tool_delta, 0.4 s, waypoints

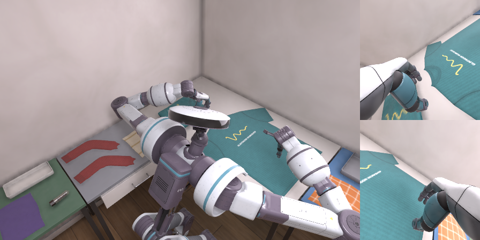R 537 1105 936, 0 100 0, 74 0 67, 57, tips 21 19 153, 30 97 155, 6 97 155. L 97 1084 1313, -1 100 0, -74 -1 -67, 60, tips 22 -18 153, 30 -99 155, 6 -99 155. Base. Camera 1292, -3 66 75, 100 5 0

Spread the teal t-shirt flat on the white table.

R407463625500501500503t500499500i500502500m500502500 L572461641502500500499t500500500i500500500m500501500 B500500500
